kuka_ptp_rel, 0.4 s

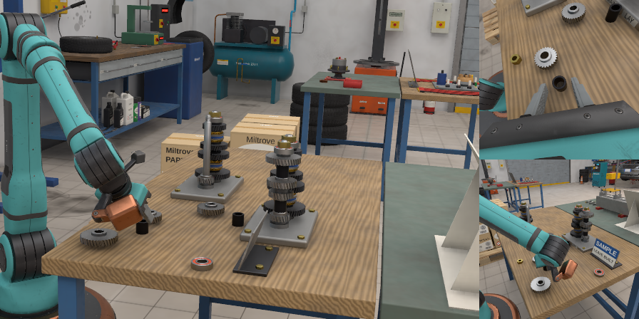R joints 42 -5 125 37 89 48, 454 -173 48, 13 70 -71, 98 -18 0, 46. Base. Camera 983 -1557 536, -20 95 -23, 97 22 5

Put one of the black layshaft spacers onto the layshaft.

PTP_REL {A1 -0.93, A2 0.40, A3 1.50, A4 0.49, A5 -1.78, A6 -0.48}
